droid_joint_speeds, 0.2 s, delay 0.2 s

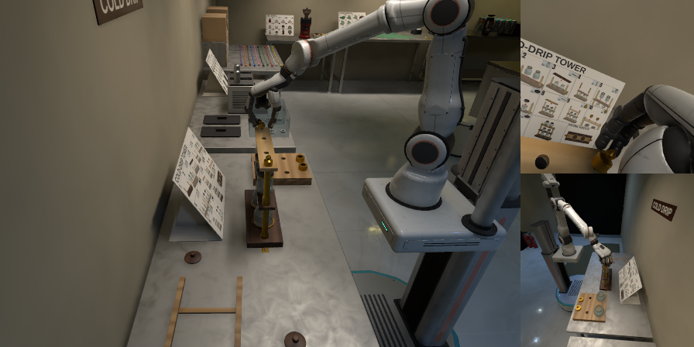R joints 39 3 115 10 32 -37, 529 -315 357, -1 -2 -100, 91 -41 0, 37, tips 21 38 177, 34 96 178, 9 96 178, -14 57 94, -30 55 85. Torso joints 553. Base. Camera 622 829 840, -7 -85 -53, -100 6 3

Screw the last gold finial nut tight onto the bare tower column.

[0.21, 0.23, -0.28, 0.43, 0.72, -1.63, 0.73, 0.000, 0.000, 0.000, 0.000, 0.000, 0.000, 0.000, 0.000, 0.000, 0.000, 0.000, 0.000, 0.000, 0.000, 0.000, 0.000, 0.000, 0.000, 0.00]
